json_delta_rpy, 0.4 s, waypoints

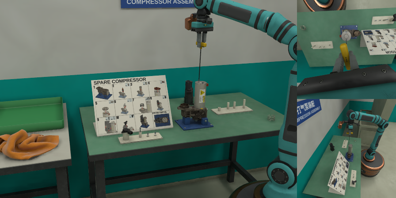R 548 184 1186, 1 0 -100, -1 100 0, 17. Camera -814 1163 1444, 85 -42 -32, -44 -90 0

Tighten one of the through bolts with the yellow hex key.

{"arm": {"position": {"x": 0.1, "y": 0.5, "z": -1.2}, "rotation": {"roll": -0.6, "pitch": 0.0, "yaw": -60.4}, "grip": 0.00}}
